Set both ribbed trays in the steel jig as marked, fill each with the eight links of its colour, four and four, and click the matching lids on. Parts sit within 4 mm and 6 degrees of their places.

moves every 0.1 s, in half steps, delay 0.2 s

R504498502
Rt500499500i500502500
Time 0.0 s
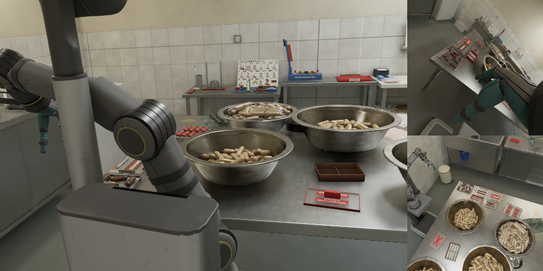C518 R410562449500600500536500593081t513490603i518589604m503590605e472542397

Rt500493497i500508496m500505498
Rt499487493i500515491m500512493
R503500500t500483488i500518488m500516489
Rt499485488i500517487m500516488
Ri500509491m500511491
Rt501495496i500505495
Rt501498498i500502498
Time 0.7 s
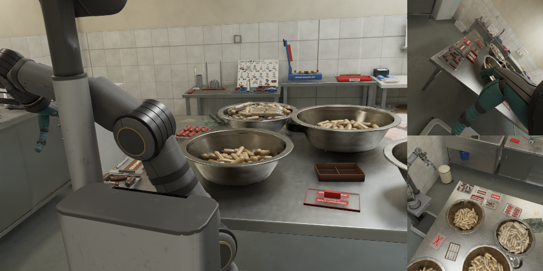C518 R410562449500600500536500593081t512474593i518605595m503604596e472542397

hold
hold
Re504498509
hold
Re506496515
hold
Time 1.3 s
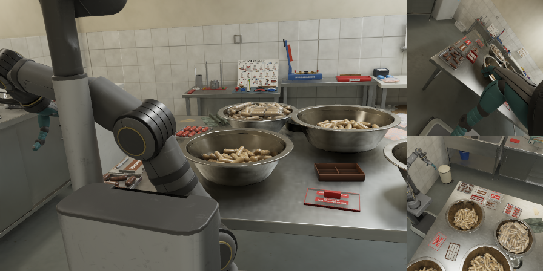C518 R410562449501600500536500593081t513469589i518610590m503610591e472542398

hold
hold
R503498500
hold
hold
hold
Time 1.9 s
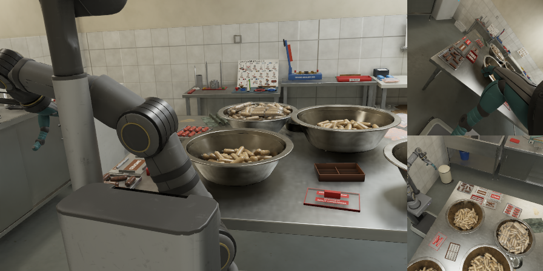C518 R410562449500600500536500593081t513469589i518610590m503610591e473541400

B503496495
B509488484
B517477470
B525466458
B530458448
B534452440
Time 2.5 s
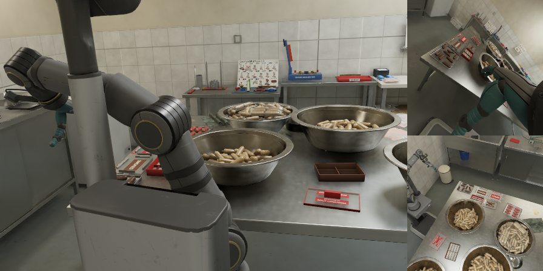C518 R421562456501600500542500591081t513469589i518610590m503610591e480541402

B536448435
B537446434
B536448435
B533452439
B529458447
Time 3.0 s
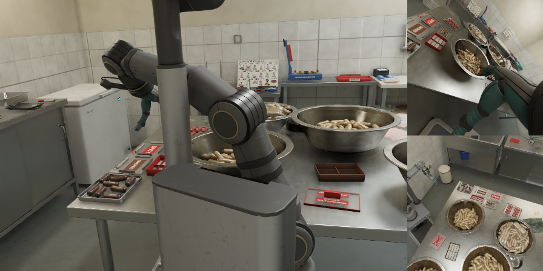C518 R471562475500600500561500579081t513469589i518610590m503610591e514541410

B524466457
B518475469
B510486482
hold
hold
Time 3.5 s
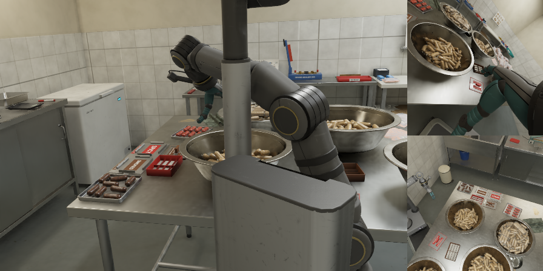C518 R508562482500600500573500568081t513469589i518610590m503610591e542541410

hold
hold
hold
R521510517500496500500t500502502
R541522537500492500500t500506505i500495503m500498501
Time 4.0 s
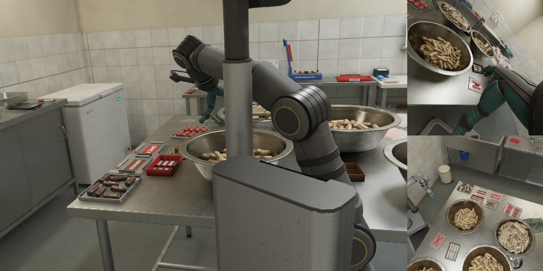C518 R508562482500600500573500568081t513469589i518610590m503610591e543541410

R569540564500486500500t500502502i500498502m500498502
R588552585500482500500t500505504i500496503
R601560595501478502500t500514508i500490505m500494503
R609562600501478502500t500501500i500498501m500499500
R612562597501478502500t500507504i500494504m500496502
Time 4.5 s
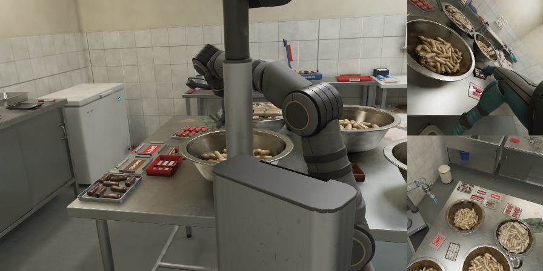C518 R520570494501600499567500574081t513473593i518607592m503608593e549540410

R615562595500478500500t500492495i500506497m500502500
R620562592500478500500
R623562589503478500500
R627562587503478500500e487516548
R629562583503478500500
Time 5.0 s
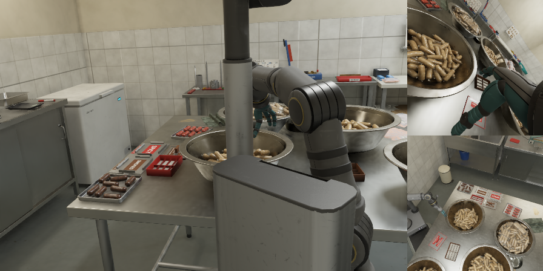C518 R544584515500600498553501585081t513474593i518606593m503607594e552540415

R631560579503478500500
R635560574503478500500
R637562570502478499500
R637562568502478499500
R638564562503478500500
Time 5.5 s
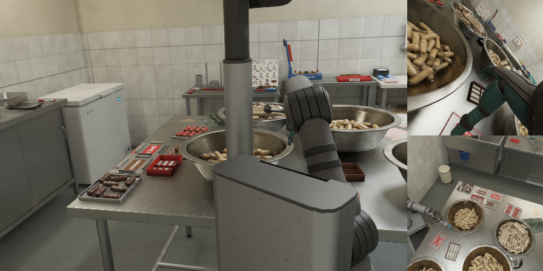C518 R572598532500600499538501592081t513472592i518607592m503607594e552544428

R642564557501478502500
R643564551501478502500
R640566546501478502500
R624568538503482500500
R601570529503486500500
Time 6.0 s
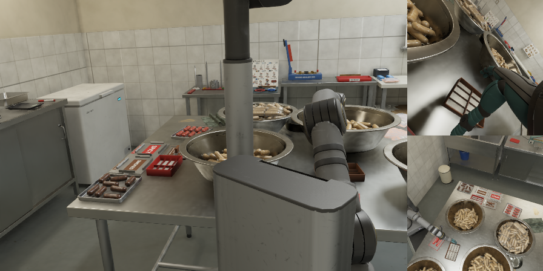C518 R603612546500600499522501598081t513472592i518607592m503607594e567556447

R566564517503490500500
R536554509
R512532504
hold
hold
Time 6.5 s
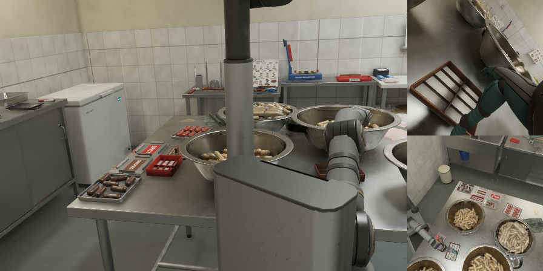C518 R620626551500600500513500599081t513472592i518607592m503607594e582571455

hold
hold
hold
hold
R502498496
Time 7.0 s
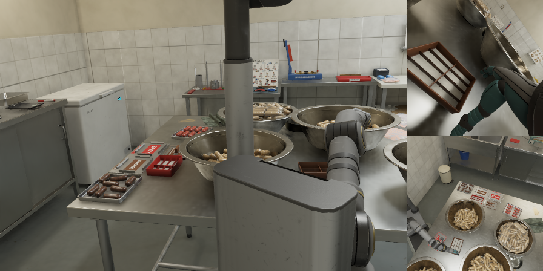C518 R620627551500600500513500599081t513472592i518607592m503607594e583572456

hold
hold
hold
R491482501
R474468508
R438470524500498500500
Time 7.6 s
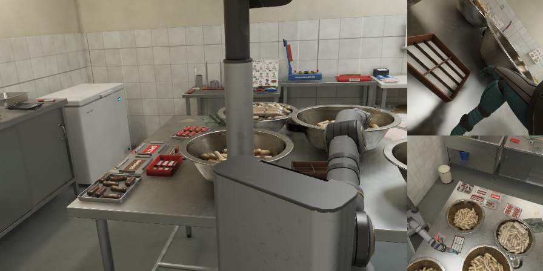C518 R620627551500600500513500599081t513472592i518607592m503607594e583572456

R406486536500496500500
R392506541
R401516537
R434526524500498500500
R465532512
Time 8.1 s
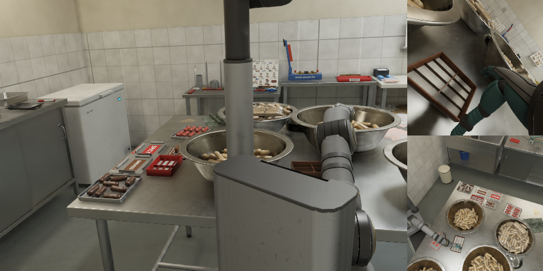C518 R606623556500600500512500599081t513472592i518607592m503607594e576572457

R488524504
hold
hold
hold
R502512499
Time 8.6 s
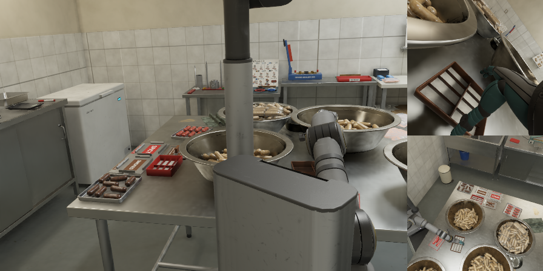C518 R597629560500600500511500599081t513472592i518607592m503607594e572574459

R502524499
R503530498e493508505
R503528498
R502524499
R502520499
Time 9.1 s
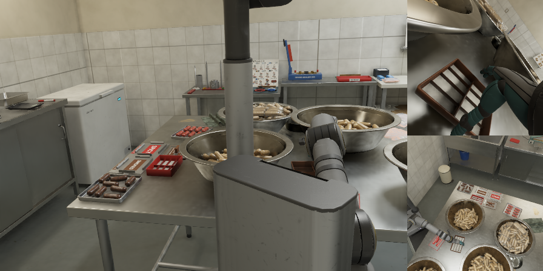C518 R597633560500600500511500599081t513472592i518607592m503607594e572575460

R502514499
hold
hold
Rt500502502i500498502m500497502
Rt500504504i500495504m500495504
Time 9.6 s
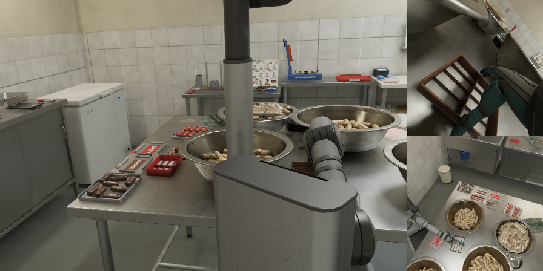C518 R597637560500600500511500599081t513472592i518607592m503607594e572576460

Rt500504503
Rt500503502i500494504m500495504
Rt500502501i500495503m500495503
Rt500502501i500495503m500495503
Rt500502501i500496503m500495503
Rt500502502i500501499m500495503
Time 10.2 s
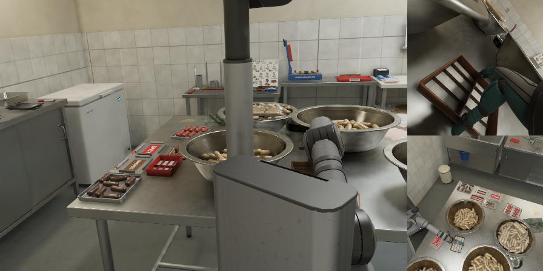C518 R597636560500600500511500599081t513476595i518601597m503601599e572576460

Rt500498499m500495503
Rt500502501i500498501m500500499
Rt500506502i500495502m500499499
Rt500510505i500493504m500499500
R502498499m500497501
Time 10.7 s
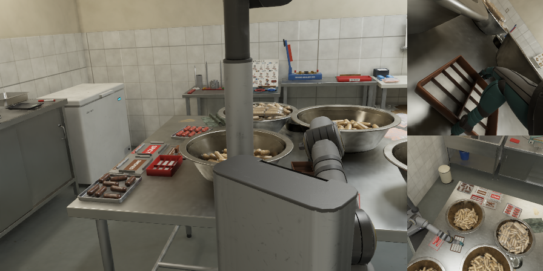C518 R597636560500600500511500599081t513477596i518599598m503597601e572576460

Ri500494503m500495501
Rt500508503i500493503m500495501
hold
Rt500508503m500495502
hold
R502496499
R502478499
R506454498
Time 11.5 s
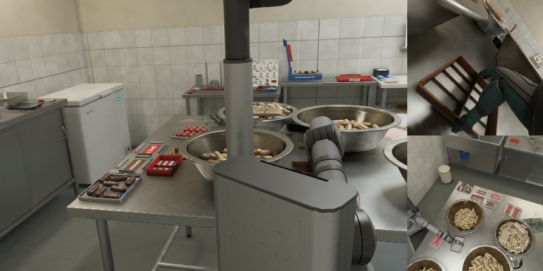C518 R597636560500600500511500599081t513481598i518598599m503597601e572576460

R528422495
R552404488500502500500
R565398464500512500500
R563404437500522500500
R552412407500534500500t499506502i499492503
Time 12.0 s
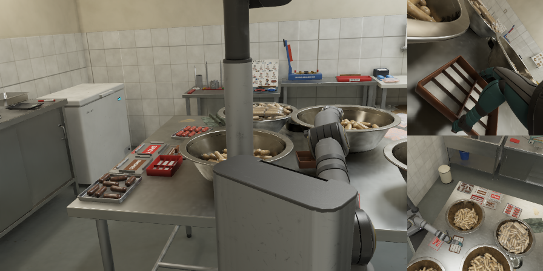C518 R602623559500600500512500599081t513481598i518598599m503597602e574574459

R545420390500542500500
R539428380500546500500
R538434376500548500500
R538446373500550500500
R538456373500550500500
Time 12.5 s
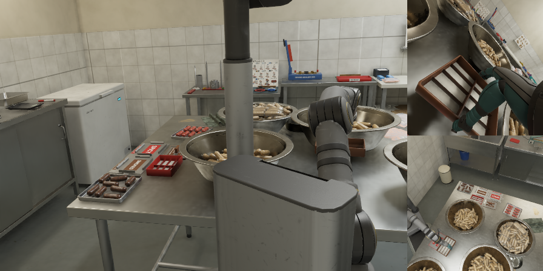C518 R613605538500600500539500592081t513481598i517598599m503597602e569555445

R536468384500546500500e473458423
R532478399498540501500
R525488424497530500500
R518492446497522500500
R509496472t498505502i500491504
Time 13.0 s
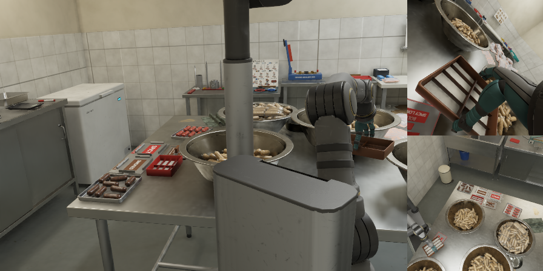C518 R620596512500600501568499573081t513481598i517598599m503597602e563542426

R504498488
hold
hold
hold
B499502503
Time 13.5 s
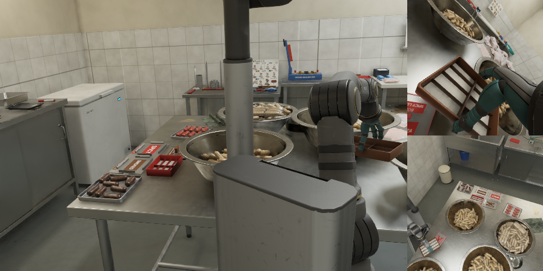C518 R622596507500600500573500568081t512481598i518598599m503597602e563540421

B495509511
B490520523
B484531535
B479539546
B475546555
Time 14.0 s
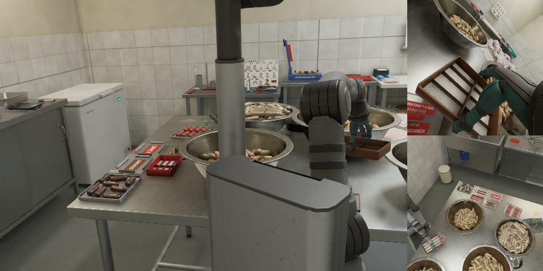C518 R611596512500600500570500572081t512481598i518598599m503597602e558541423

B472552562
Rt500504501m501494501 B469556567
B467559570
B467559571
B468557569
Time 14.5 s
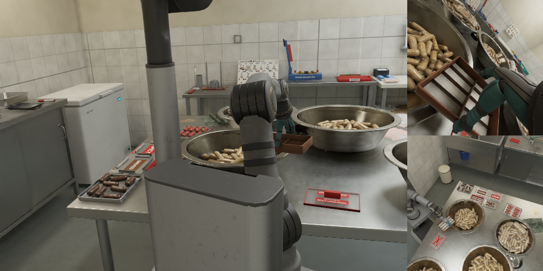C518 R554596530500600500553500585081t513481598i518598599m503597602e524541431

B470554565
B473549559
B477542551
B481534541
B487525529
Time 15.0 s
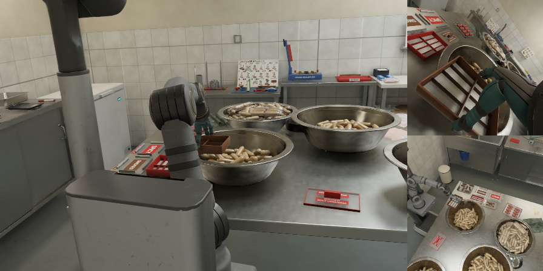C518 R489596535501600500531500595081t513481598i518598599m504597601e482541431

B493515517
hold
B499503499
B499506494
B498511491
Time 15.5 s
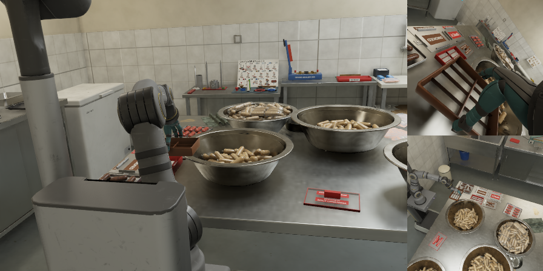C518 R469596533500600500524500597081t513481598i518598599m504597601e466540428

B497515489
B496519486
B495523483
B495527480
B495531478
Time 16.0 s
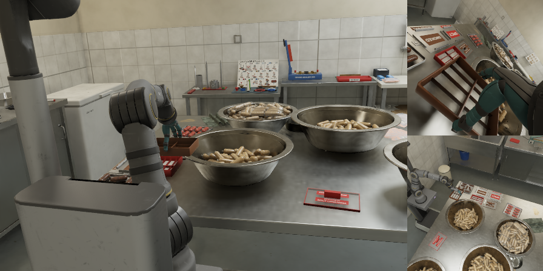C518 R467596533500600500527500596081t513481598i518598599m504597601e461541429

B494534475
B493538472
B492541469
Rt498504502m500493502 B492545466
B492548464
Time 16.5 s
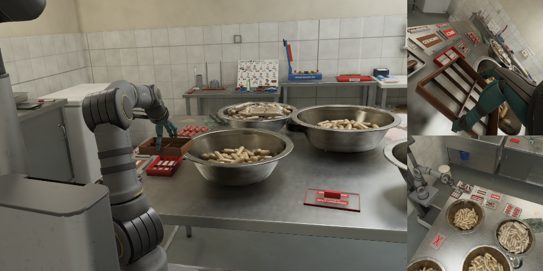C518 R461596535500600500536500593081t513481598i518598599m504597601e447541432

B491552462
B491555460
B491557458
B490560456
B490562454
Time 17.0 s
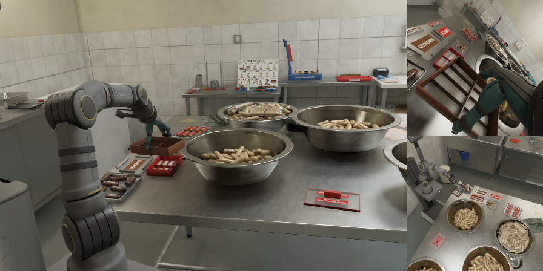C518 R453596538500600500549500587081t512480598i518597600m504596602e425541438

B489565452
B489567451
B489569449
B489571448
B489572447
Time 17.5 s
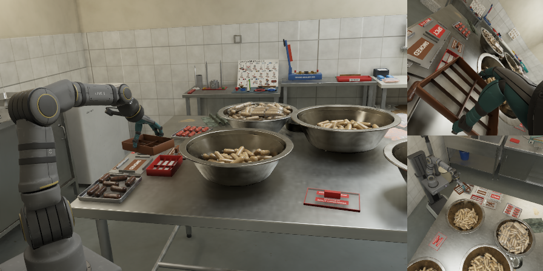C518 R444596544500600500563500577081t512480598i518597600m504596602e399541450

B489574446
B489575445
R503500500 B488576444
B488576443
Rt500505502 B488576443
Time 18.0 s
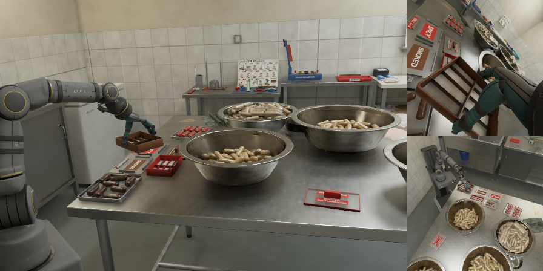C518 R435596553500600500577500563081t512480598i518597600m504596602e372541469

B488577443
B488577444
B488577444
B489576444
B489576444
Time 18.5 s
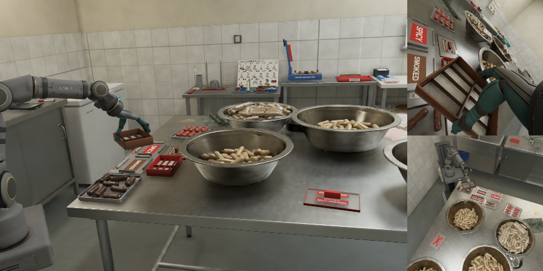C518 R427596564500600500589500546081t513480598i518597600m504596602e349541495

B489575444
B488574445
B488573447
B489571448
B489569449
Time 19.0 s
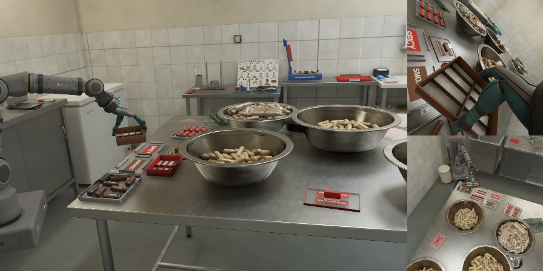C518 R422596575500600500596500527081t513480598i518597600m504596602e331541524

B489567450
B490566452
B490563453
B490561455
B490558457
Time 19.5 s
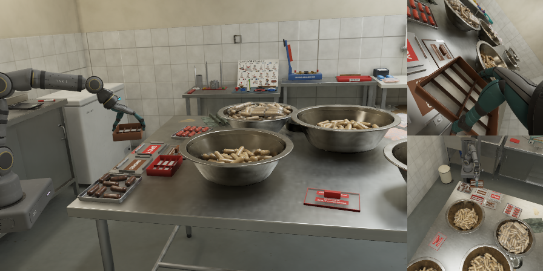C518 R420596587500600500600500508081t513480598i518597600m504596602e321541554

B491555459
B491552461
B492549464
B492546467
B492543469
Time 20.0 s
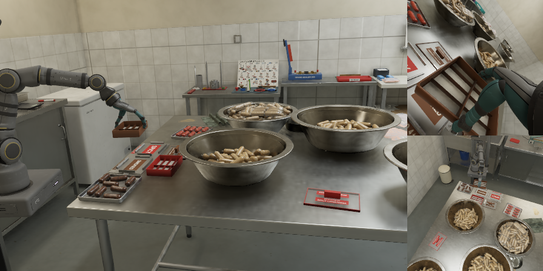C518 R419596596500600500600500493081t513480598i518597600m504596602e316541579

B493539471
B494535473
B494531476
B495528480
B496524483
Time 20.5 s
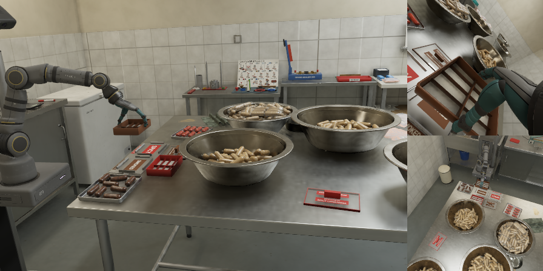C518 R420596603500600500598500482081t513480598i518597600m504596602e316541598

B496520485
B496516488
B497512491
B499508494
hold
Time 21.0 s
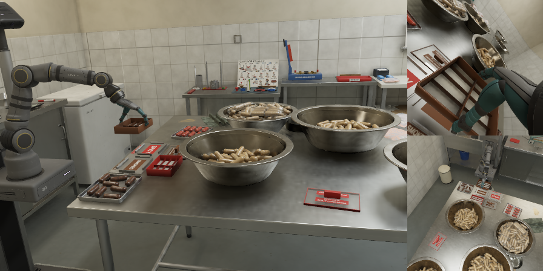C518 R420596607500600500597500477081t513480598i518597600m504596602e316541609

hold
hold
hold
hold
hold
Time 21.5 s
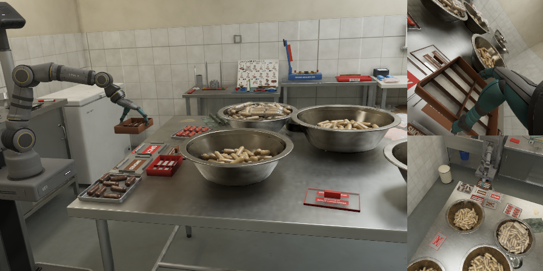C518 R421596607500600500597500476081t513480598i518597600m504596602e317541610

R497520495
R491546491
R485582486500498500500
R480606482
R480612482500498500500
R484602484
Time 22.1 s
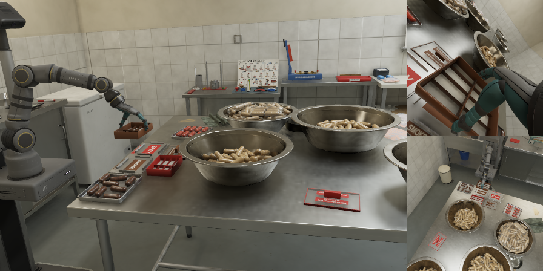C518 R420603606500600500597500476081t513480598i518597600m504596602e317540610

R491578491501498502500
R497554495
R498530497
hold
hold
